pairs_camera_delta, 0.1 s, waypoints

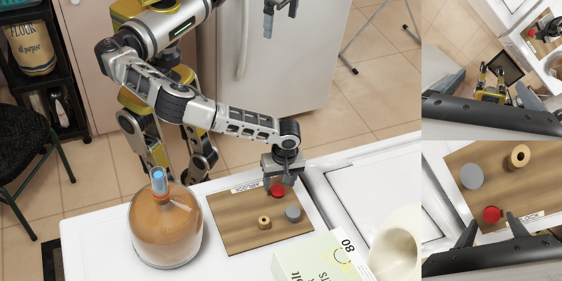R 193 123 1270, 1 66 75, -98 15 -12, 64. L 187 -315 1203, 1 66 75, -63 59 -51, 110. Camera 1085, -1 -66 -75

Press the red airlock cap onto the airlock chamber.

R: position x=-1 y=+16 z=+19 rotation rx=+0.2 ry=+0.3 rz=-0.3 | L: position x=+0 y=+1 z=+0 rotation rx=+0.0 ry=-0.2 rz=-0.2
